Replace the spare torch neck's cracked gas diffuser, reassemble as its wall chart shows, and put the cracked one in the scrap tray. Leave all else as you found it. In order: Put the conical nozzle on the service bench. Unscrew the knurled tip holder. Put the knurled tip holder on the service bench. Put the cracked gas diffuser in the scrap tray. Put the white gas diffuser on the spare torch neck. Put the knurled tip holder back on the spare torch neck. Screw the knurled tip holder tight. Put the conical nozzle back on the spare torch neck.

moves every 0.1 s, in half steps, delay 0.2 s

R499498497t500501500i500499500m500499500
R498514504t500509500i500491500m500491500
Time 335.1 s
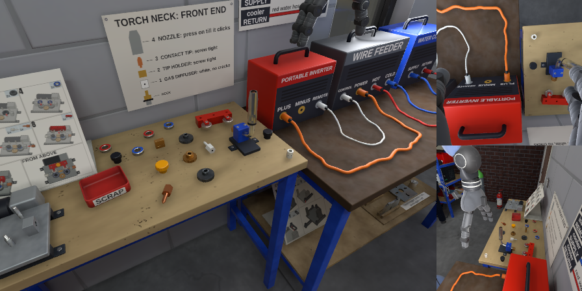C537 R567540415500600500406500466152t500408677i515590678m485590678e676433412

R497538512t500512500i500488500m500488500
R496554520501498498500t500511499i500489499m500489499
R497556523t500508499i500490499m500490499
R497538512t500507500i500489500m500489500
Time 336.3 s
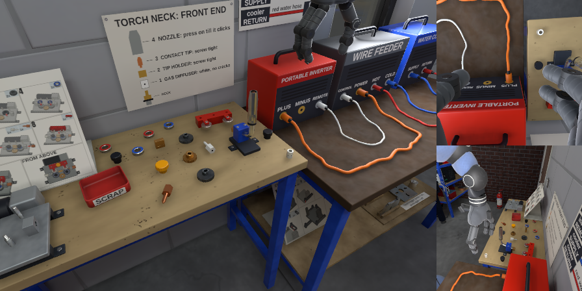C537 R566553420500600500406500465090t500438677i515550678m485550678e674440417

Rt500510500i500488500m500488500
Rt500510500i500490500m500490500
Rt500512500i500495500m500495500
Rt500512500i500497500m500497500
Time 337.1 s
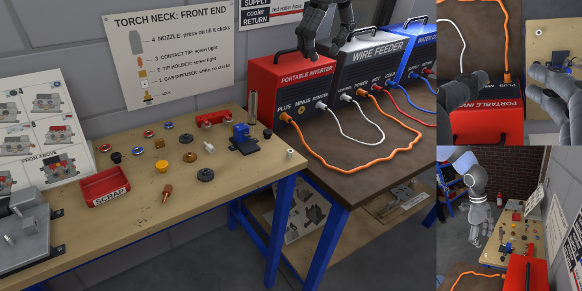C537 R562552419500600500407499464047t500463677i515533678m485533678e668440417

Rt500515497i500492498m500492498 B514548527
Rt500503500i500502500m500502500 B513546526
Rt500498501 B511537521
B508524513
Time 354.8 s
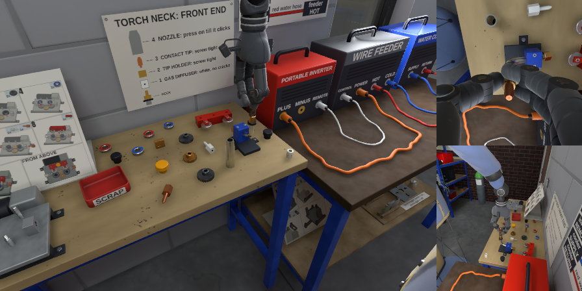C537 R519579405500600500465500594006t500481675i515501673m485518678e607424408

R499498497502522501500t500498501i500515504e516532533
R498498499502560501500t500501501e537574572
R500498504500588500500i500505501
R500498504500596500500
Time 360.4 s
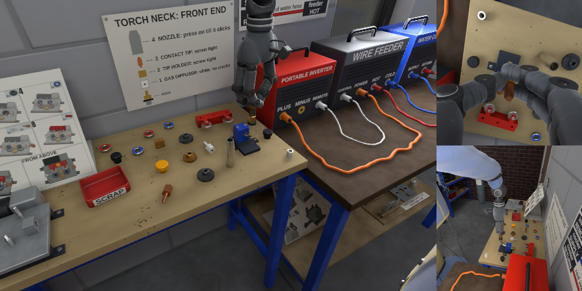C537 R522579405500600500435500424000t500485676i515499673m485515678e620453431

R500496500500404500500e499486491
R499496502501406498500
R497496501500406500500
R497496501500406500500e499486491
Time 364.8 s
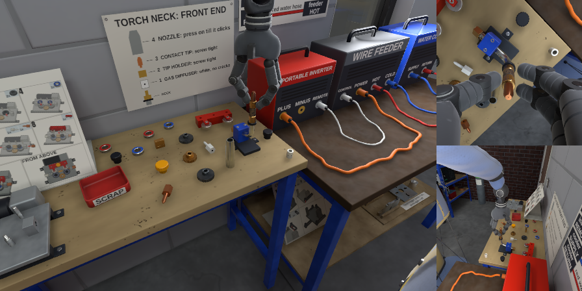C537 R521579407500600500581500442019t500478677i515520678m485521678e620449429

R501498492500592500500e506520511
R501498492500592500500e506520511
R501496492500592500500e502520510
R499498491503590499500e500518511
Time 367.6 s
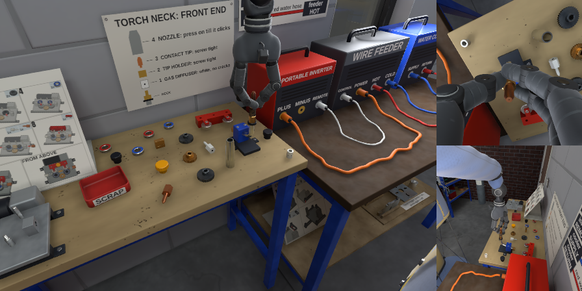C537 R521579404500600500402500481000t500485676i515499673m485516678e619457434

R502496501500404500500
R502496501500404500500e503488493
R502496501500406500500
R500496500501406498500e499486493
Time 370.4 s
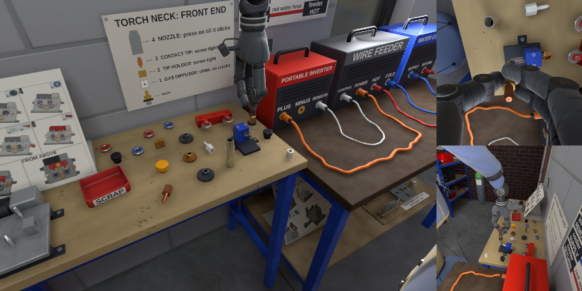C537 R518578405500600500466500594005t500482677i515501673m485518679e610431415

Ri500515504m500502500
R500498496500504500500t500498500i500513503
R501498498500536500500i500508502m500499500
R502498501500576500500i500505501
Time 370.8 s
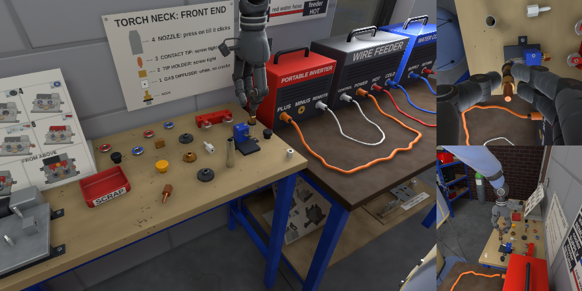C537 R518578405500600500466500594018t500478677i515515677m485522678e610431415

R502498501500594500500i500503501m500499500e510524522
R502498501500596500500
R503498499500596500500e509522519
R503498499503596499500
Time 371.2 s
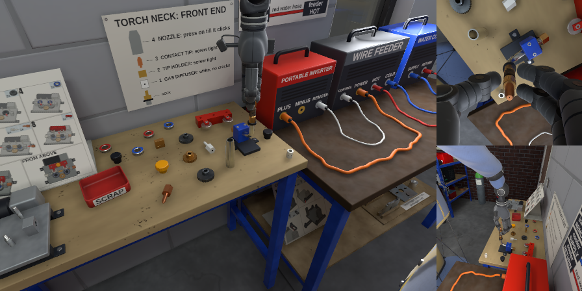C537 R519578406500600500530500595020t500478676i515520678m485521678e613435419

R501496498503596499500
R503498499500598500500e512526518
R503500499500596500500
R503498497502596501500
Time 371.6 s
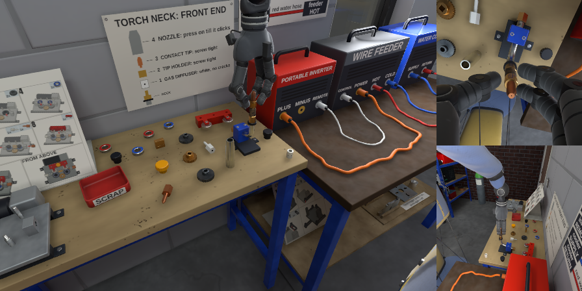C537 R519578406500600500586500550020t500478676i515520678m485521678e615440422

R500498496502596501500e506522516
R502498496500596500500
R500498496500596500500e505520515
R499498497500596500500
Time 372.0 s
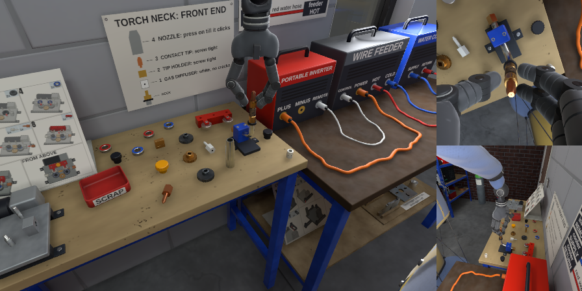C537 R520578406500600500598500479020t500478676i515520678m485521678e617444426

R501498498501596498500e503522514
R501498498501596498500
R501498498500596500500e506520511
R501498498502596501500
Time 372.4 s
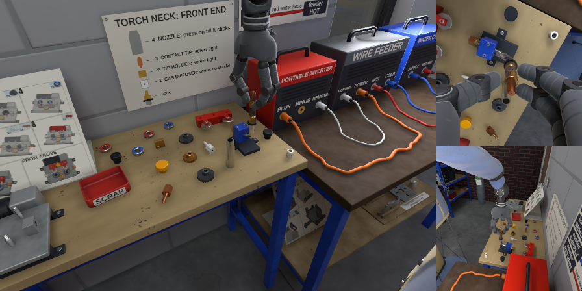C537 R520578406500600500558500419020t500478676i515520678m485521678e617448428

R501498498502596501500
R503498497500596500500e507524514
R503498497500594500500
R503498497500592500500e505518509
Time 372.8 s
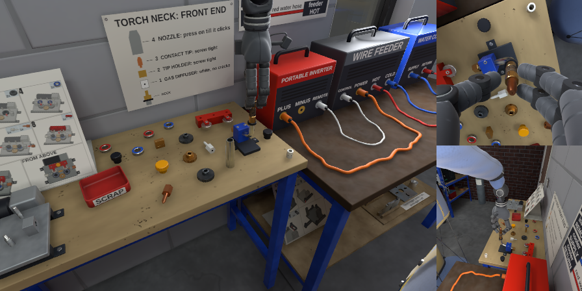C537 R520578407500600500489500401020t500478676i515520678m485521678e619452431

R502498494500592500500
R500496494500592500500e502518510
R502498494501592498500
R500498494500594500500e502518510
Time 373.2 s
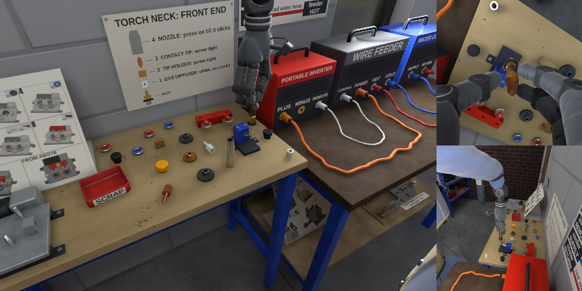C537 R521578406500600500427500432020t500478676i515520678m485521678e620456433

R500498494500594500500t500505500i500496500m500495500
R500496494500592500500
R500498494500592500500i500495500m500495500e503518508
R499498493500592500500t500505500i500495500m500495500
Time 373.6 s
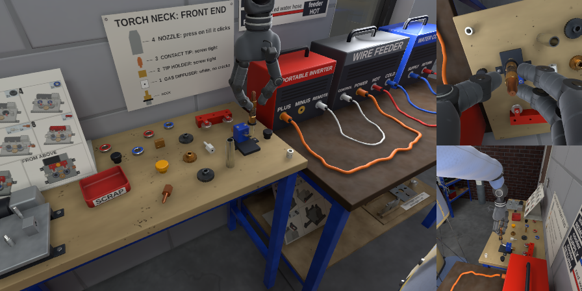C537 R521578406500600500400500496014t500481676i515518678m485518678e621459435

R499498493502592501500t500505500i500495500m500495500e500516506
R498498495503580499500i500495500m500499500
R498496495500546500500t500501500i500499500m500498499
R499498497t500503498i500499499m500495498
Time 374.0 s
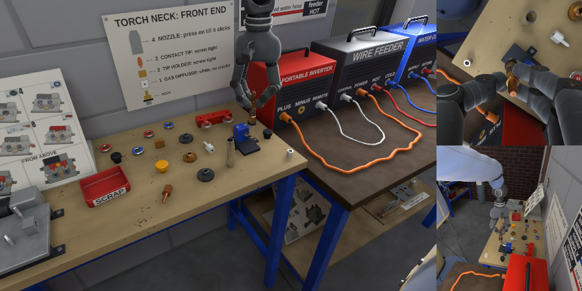C537 R521578405500600501419500559006t500485677i515513678m485515679e620462436

Rt500506497i500497498m500492497
Rt500508497i500496498m500492497
R500496496500488500500t500507497
R501496498500452500500t500507497e502492496
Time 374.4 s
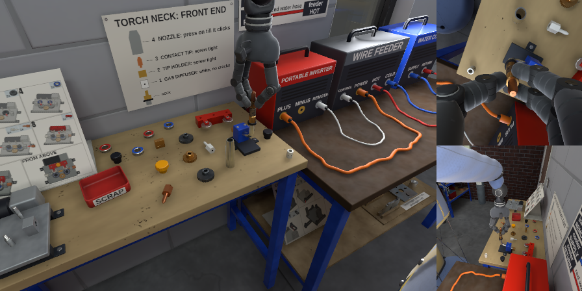C537 R521579405500600500423500564005t500486676i515512677m485514678e620462436

R503496499500420500500
R500496500500408500500i500496499e502488494
R500496500500406500500
R500496500500406500500e500488494
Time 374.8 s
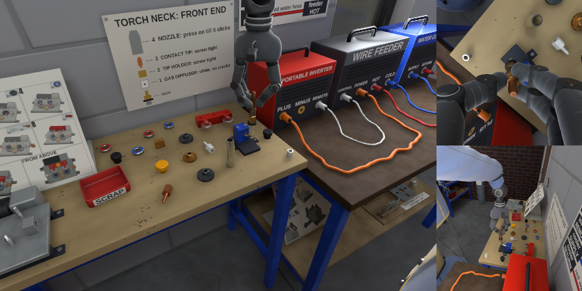C537 R521579405500600500402500518004t500486676i515512677m485513678e621460435

R497496501500404500500
R497496501500404500500e499488493
R497496501500406500500
R496496498500406500500e497486492
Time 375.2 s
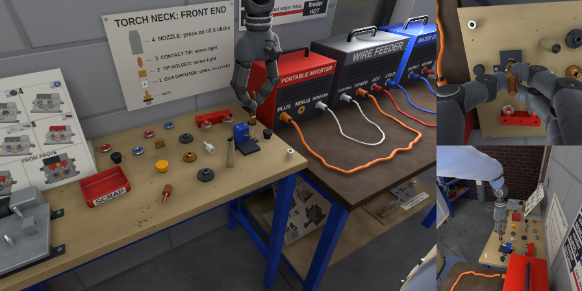C537 R521579406500600500415500448004t500486676i515511678m485513678e620457433

R496496498500406500500
R496496498500406500500
R494496498500406500500e495486491
R495496496500406500500
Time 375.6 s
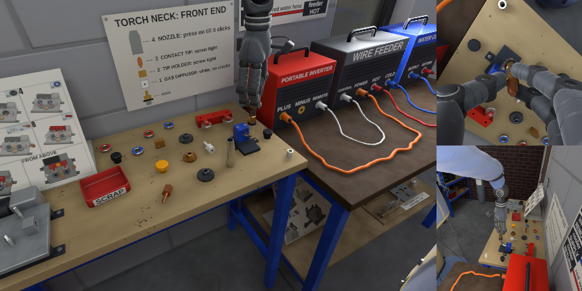C537 R521579407500600500470500405004t500486676i515511678m485513678e619454432

R495496496502406501500e495484491
R495496496500406500500
R496496494500406500500e495484491
R496496494500406500500
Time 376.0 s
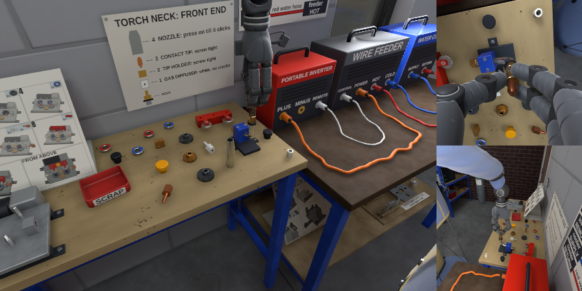C537 R520578407500600500540500408004t500486676i515511678m485513678e618449429

R497496492500406500500e496484490
R497494492499406502500
R497492492500404500500e498482488
R499494493500406500500e495480487
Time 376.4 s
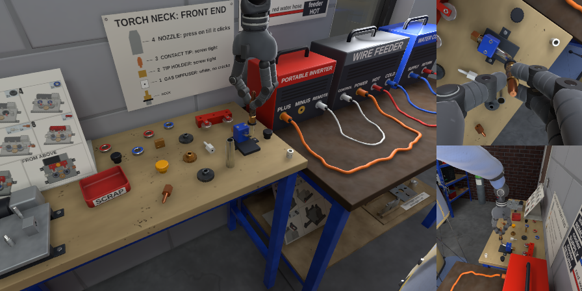C537 R519578406500600500591500458003t500486676i515511678m485513678e616445426

R499494493500406500500
R499492493498412499500
R500496494498446499500
R501498498500482500500e502496496
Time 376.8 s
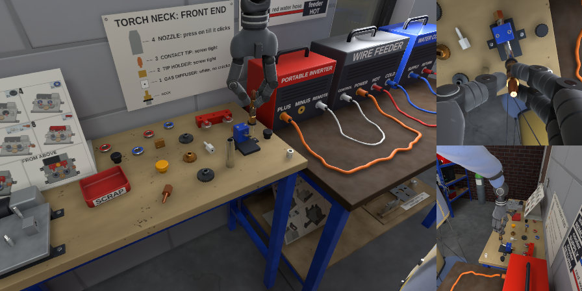C537 R519577405500600500596500527003t500486676i515511678m485513678e615441423

hold
hold
hold
hold
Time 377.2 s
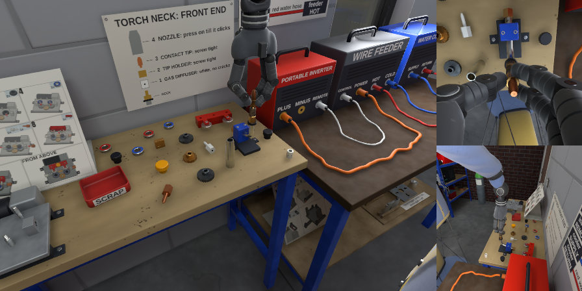C537 R519577405500600500594500534003t500486676i515511678m485513678e615440422

R500490496
R500482496500506500500e508506506
R500478496500538500500e515534526
R502478496501574498500e514540528
R505478493501592498500e509522515
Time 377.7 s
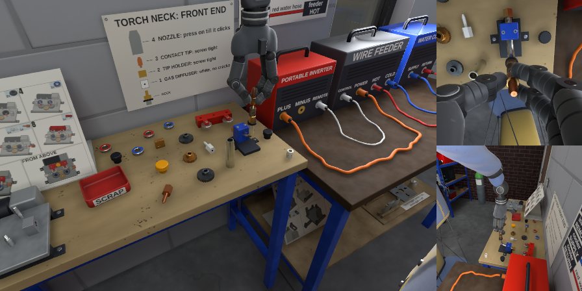C537 R519574405500600500597500522003t500486676i515511678m485513678e617442424

R505476487501594498500e510510507
R510480481501592498500e512510507
R515488476499590497500e513514510
R519492475499590497500e517516511
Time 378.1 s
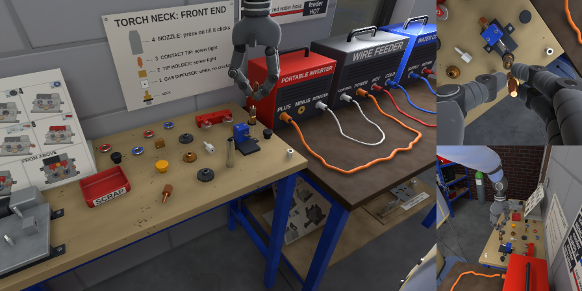C537 R521570403501600500589499454003t500486676i515511678m485513678e620445427

R520498474499590497500e518520514
R521502472498588499500e520522515
R520506474498588499500e520524515
R517510475498586499500e518526514
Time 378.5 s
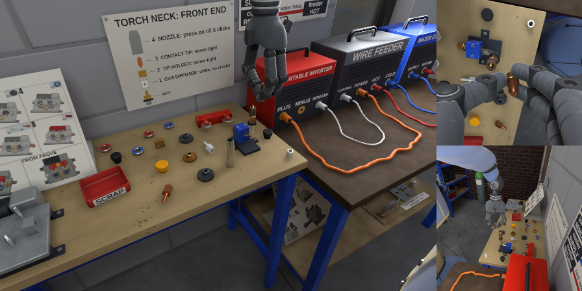C537 R525570398501600498540498408003t500486676i515511678m485513678e624448429

R516518477498588499500e516532518
R515526480498588499500e513536521
R508532486498590499500e510538522
R507534490497590501500e509540519
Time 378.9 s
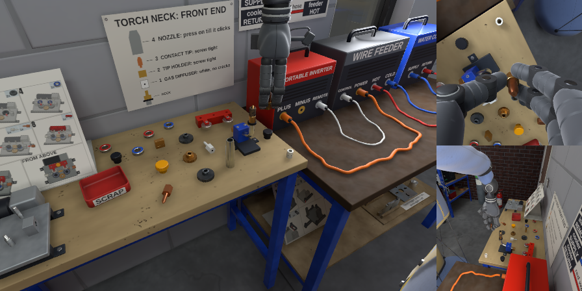C537 R529575393499600497474496403003t500486676i515511678m485513678e627454432

R505536493499590502500e509540519
R502538494499592502500e504538517
R500550496500568500500
R500566496500530500500
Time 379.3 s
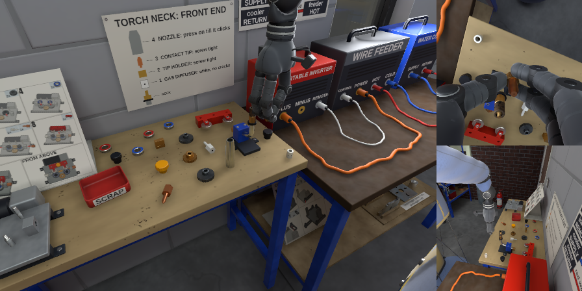C537 R530583392496600497418495443003t500486676i515511678m485513678e627462436

R500578496
R501584498e483558521
R501582498e483554519
R502572496e487552516
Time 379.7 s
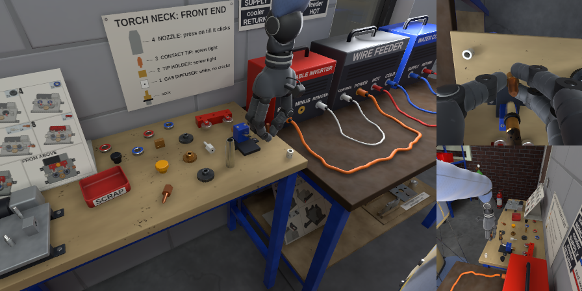C537 R530600392496600497411495454003t500486676i515511678m485513678e622473440

R502558496e490544513
R501544498
R499530497i500496498m500495498
R499518497
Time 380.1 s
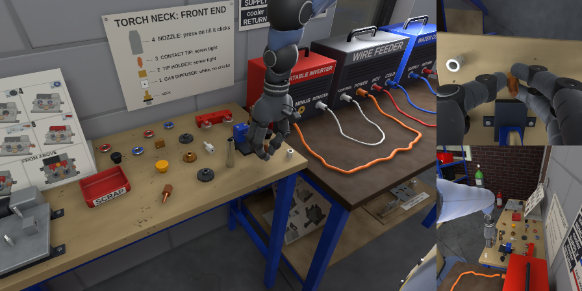C537 R530614392496600497411495454003t500486676i515511678m485513678e618482443

R500510496t500503499i500498499m500498499
R500506496t500499500i500501500m500499500
Rt500498500i500502500m500501500
Rt500497500i500503500m500503500
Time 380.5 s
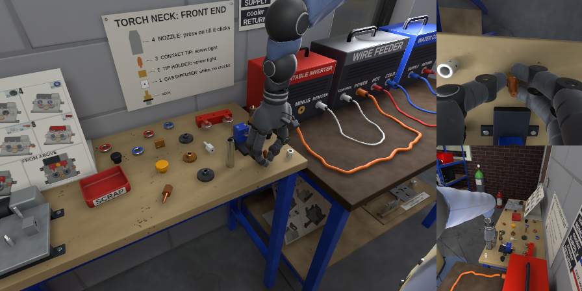C537 R530618392495600497411495454004t500486676i515512677m485514678e617485444

R501498498t500496500i500504500m500504500
R501496498t500490500i500511500m500509499
R501490498t500488501i500513501m500510500
R499484497t500492501i500509501m500507500
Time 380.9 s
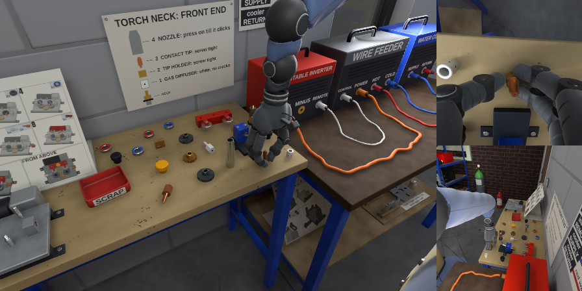C537 R530618392495600497411495454014t500481676i515517677m485518678e617485444

R499486497t500498500i500503500m500503500
hold
Rt500501500
hold
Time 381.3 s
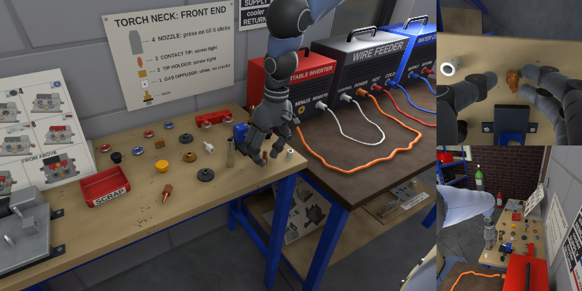C537 R530616392495600497411495454028t500474676i515524678m485525678e618483443

hold
R499482497
R499458497t500501500e514472493
R499434497e517454485
R499416497502500496500t500505499i500497500m500497500
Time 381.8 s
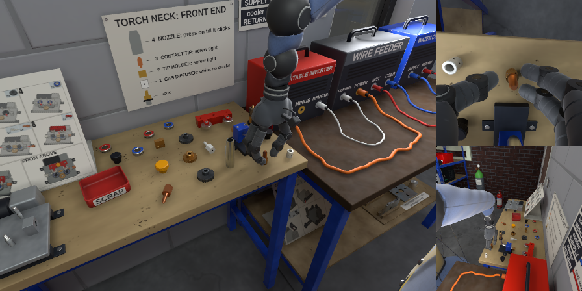C537 R530612392495600497411495454028t500474677i515524678m485525678e619480443

R499406497502500494500t500501500i500500501m500499500
R497402497502500494500t500504499i500497500m500497500
R496398498502500494500t500499500i500501500m500501500e513434473
R494398504502500494500t500503499i500497499m500498499e514432471
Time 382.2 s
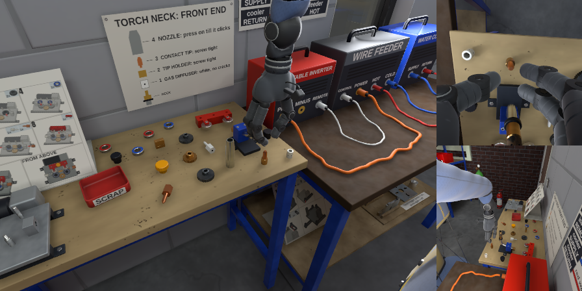C537 R530592392497600499411497454024t500477676i515523678m485523678e622467438

R482414523t500499500i500499500m500501500e509450478
R466442549t500503500i500497500m500498500e498478488
R460484559t500505499i500495499m500495499e487502499
R465522552t500507497i500494498m500494498e479522509
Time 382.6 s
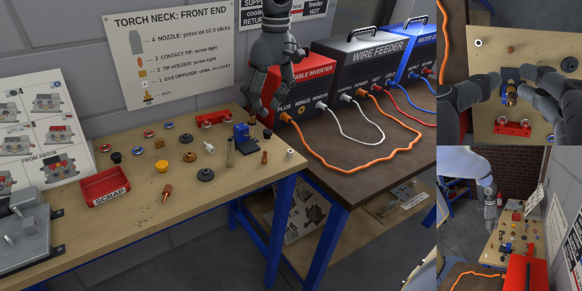C537 R526574398499600500411500454021t500478676i515521678m485523677e624456433

R478540532t500503501i500496501m500497501e480526511
R492542510i500498501m500498501e486528512
R501530498t500500502i500498501
R502518496t500503500i500495500m500496500
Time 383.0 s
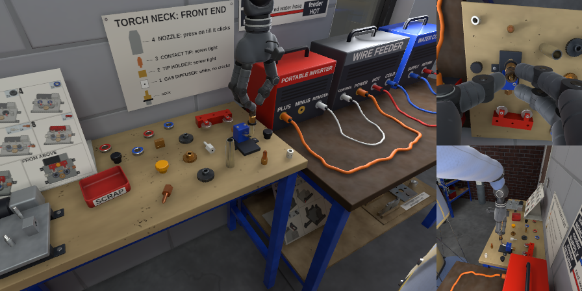C537 R521582406500600499411500454012t500483676i515517678m485518678e619460435

R502508496t500505500m500496500
Rt500499500i500495500m500496500
Rt500501500i500499500m500499500
Rt500504498i500497499m500497499
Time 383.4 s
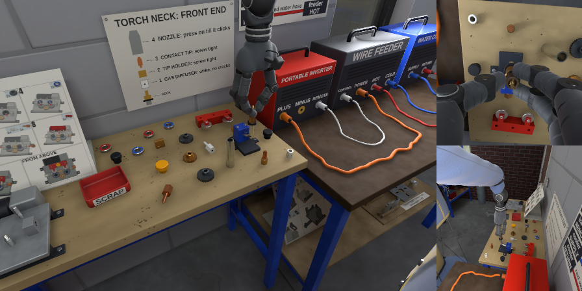C537 R521584406500600500411500454008t500484677i515512678m485515678e619462436

Rt500509497i500496498m500496498
Rt500509496m500495497
Rt500509497i500495498m500493498
Rm500493498
hold
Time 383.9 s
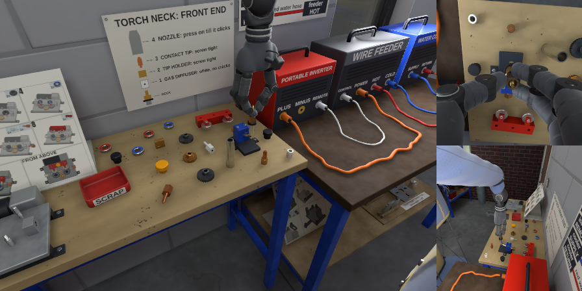C537 R521584406500600500411500454005t500486676i515511678m485515677e619462436

R497486497
R497468497
R490452493
R477446488
